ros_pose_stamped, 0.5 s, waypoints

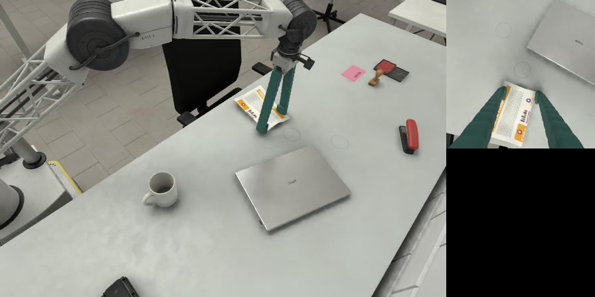R 576 989 778, -1 5 -100, 6 -100 -5, 112. Camera 943 306 1535, -41 45 -79, 70 71 4
pose: {position: {x: 0.5759, y: 0.9893, z: 0.7783}, orientation: {x: -0.999, y: -0.028, z: 0.003, w: 0.026}}
gripper: {position: 0.1121}

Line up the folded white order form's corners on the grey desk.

pose: {position: {x: 0.5766, y: 0.9808, z: 0.8017}, orientation: {x: -0.980, y: -0.027, z: 0.010, w: 0.198}}
